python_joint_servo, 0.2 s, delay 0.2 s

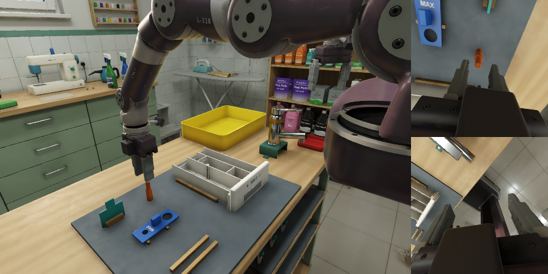R joints 35 4 21 132 1 23 4, 267 -333 307, 1 0 -100, -65 -76 -1, 94. L joints 0 86 -16 69 0 42 90, 585 185 107, -1 0 -100, 100 -1 -1, 36. Torso joints 876. Base. Camera 59 506 473, 61 -69 -40, -76 -65 -3
right.servo_j([0.618, 0.072, 0.366, 2.300, 0.020, 0.394, 0.073])
right.gripper.move(0.094)
left.servo_j([-0.007, 1.505, -0.286, 1.200, -0.001, 0.727, 1.572])
left.gripper.move(0.036)
torso.move(0.876)
base.move(0.000, 0.000, 0.000)

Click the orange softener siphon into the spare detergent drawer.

right.servo_j([0.618, 0.073, 0.366, 2.299, 0.020, 0.395, 0.074])
left.servo_j([-0.012, 1.553, -0.277, 1.153, -0.001, 0.719, 1.577])
